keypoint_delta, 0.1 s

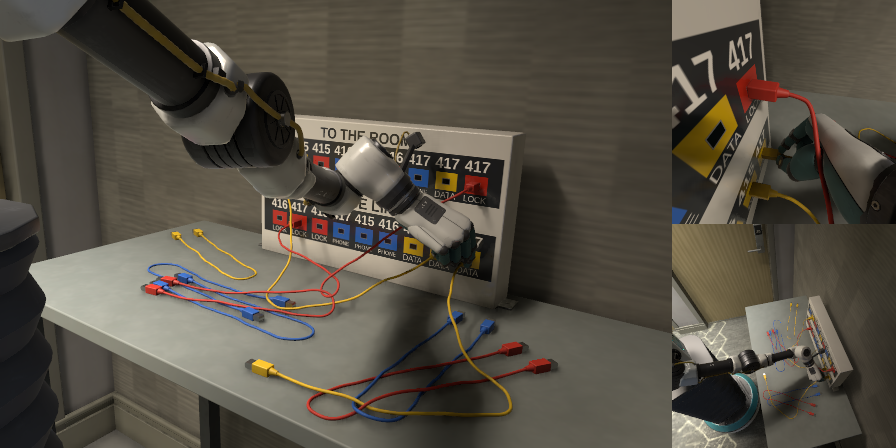R 210 283 850, 37 84 40, 73 0 -68, 0, tips 13 43 123, 18 59 127, 7 45 63, -11 43 56, -22 42 51. Base. Camera 1219, 1 26 97, 100 -3 0

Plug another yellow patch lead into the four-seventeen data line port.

R504501497495497507502498501t503515494i502476491m500500500r500500500l500500500 B500500500
